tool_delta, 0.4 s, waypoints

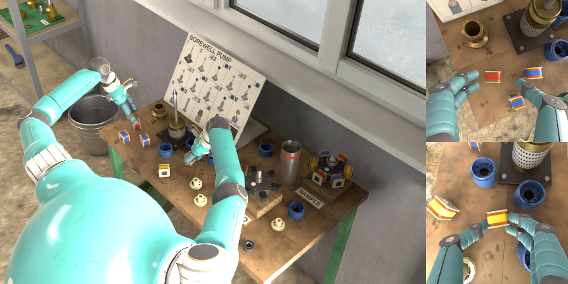R -69 1174 1200, -37 87 32, 66 1 75, 27, tips 0 -21 144, 12 25 146, -12 22 146. L -289 1126 1379, 37 93 9, 29 -2 -96, 62, tips 0 40 145, 12 -39 146, -12 -39 146. Base. Camera 1960, 0 67 74, 100 0 0

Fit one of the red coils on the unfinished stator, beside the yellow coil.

R502513466500501501485t500524490i500477492m500481493 L500500500500500500501t500500500i500500500m500500500 B500500500
